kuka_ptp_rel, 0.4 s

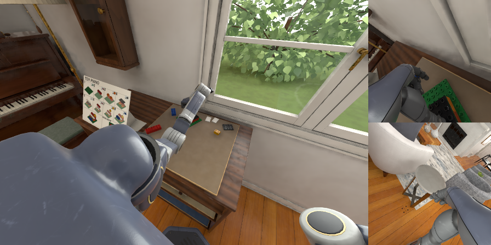R joints -13 68 42 96 -102 -115 46, 363 -420 1014, 3 -1 -100, -65 -76 -1, 96, tips 15 -12 123, 21 106 124, 4 106 125, -13 107 122, -28 104 102. L joints 34 57 -18 50 -18 -88 61, 571 552 838, -1 2 -100, -10 -100 -2, 62, tips 16 7 124, 15 -97 125, 6 -43 74, -10 -41 66, -22 -39 60. Torso joints 503. Base. Head 48 43. Camera 85 59 1370, 49 55 -68, 75 -67 0

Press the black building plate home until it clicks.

R: PTP_REL {A1 -0.02, A2 0.10, A3 -0.06, A4 -0.39, A5 -0.04, A6 -0.10, A7 0.27}
L: PTP_REL {A1 -0.30, A2 -0.42, A3 -0.44, A4 -1.62, A5 -0.81, A6 1.22, A7 0.87}
L: GRIP(47.4)
L: SET_thumb({thumb_x -0.2, thumb_y -2.5, thumb_z 0.5})
